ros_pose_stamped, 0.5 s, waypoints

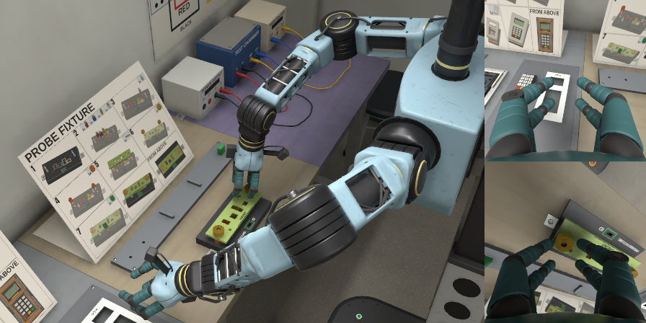R 440 95 68, 12 7 -99, -52 86 0, 32, tips 19 -24 131, 19 24 131, -19 24 131, -19 -24 131. L 459 491 111, 80 15 -58, 18 -98 0, 32, tips 19 24 131, 19 -24 131, -19 -24 131, -19 24 131. Base. Camera -65 999 1080, 36 -65 -67, -87 -49 0
right_pose: {position: {x: 0.4397, y: 0.0946, z: 0.0684}, orientation: {x: -0.267, y: 0.961, z: 0.019, w: 0.066}}
right_gripper: {position: 0.0323}
right_thumb: {thumb_x: 0.0188, thumb_y: -0.0244, thumb_z: 0.1306}
right_index: {index_x: 0.0186, index_y: 0.0242, index_z: 0.1311}
right_middle: {middle_x: -0.0186, middle_y: 0.0235, middle_z: 0.1309}
right_ring: {ring_x: -0.0186, ring_y: -0.0236, ring_z: 0.1310}
left_pose: {position: {x: 0.4586, y: 0.4910, z: 0.1112}, orientation: {x: -0.884, y: -0.078, z: -0.459, w: 0.042}}
left_gripper: {position: 0.0322}
left_thumb: {thumb_x: 0.0188, thumb_y: 0.0243, thumb_z: 0.1313}
left_index: {index_x: 0.0186, index_y: -0.0242, index_z: 0.1310}
left_middle: {middle_x: -0.0186, middle_y: -0.0241, middle_z: 0.1310}
left_ring: {ring_x: -0.0186, ring_y: 0.0241, ring_z: 0.1310}
base: {forward: 0.0000, left: 0.0000, turn_left: 0.000}

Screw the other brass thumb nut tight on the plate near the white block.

right_pose: {position: {x: 0.4214, y: 0.1023, z: 0.0682}, orientation: {x: -0.785, y: 0.616, z: 0.054, w: 0.042}}
right_gripper: {position: 0.0321}
right_thumb: {thumb_x: 0.0189, thumb_y: -0.0242, thumb_z: 0.1306}
right_index: {index_x: 0.0186, index_y: 0.0241, index_z: 0.1311}
right_middle: {middle_x: -0.0186, middle_y: 0.0231, middle_z: 0.1302}
right_ring: {ring_x: -0.0186, ring_y: -0.0237, ring_z: 0.1311}
left_pose: {position: {x: 0.4586, y: 0.4909, z: 0.1112}, orientation: {x: -0.884, y: -0.078, z: -0.459, w: 0.042}}
left_gripper: {position: 0.0324}
left_thumb: {thumb_x: 0.0187, thumb_y: 0.0246, thumb_z: 0.1314}
left_index: {index_x: 0.0186, index_y: -0.0246, index_z: 0.1310}
left_middle: {middle_x: -0.0186, middle_y: -0.0234, middle_z: 0.1309}
left_ring: {ring_x: -0.0186, ring_y: 0.0237, ring_z: 0.1309}
base: {forward: -0.0001, left: 0.0000, turn_left: 0.000}
